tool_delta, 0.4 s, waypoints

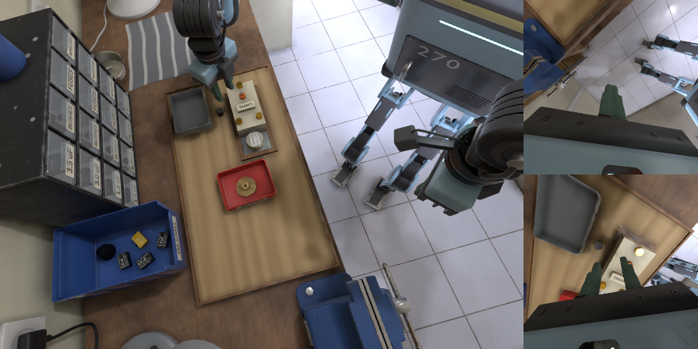R -148 543 434, 0 100 -1, 58 1 81, 34. L 233 446 127, 0 100 -1, 58 1 81, 0. Base. Camera 1532, -9 93 35, 100 9 0

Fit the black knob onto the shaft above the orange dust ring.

R519477538500501414500 L500500500500500500501 B500500500
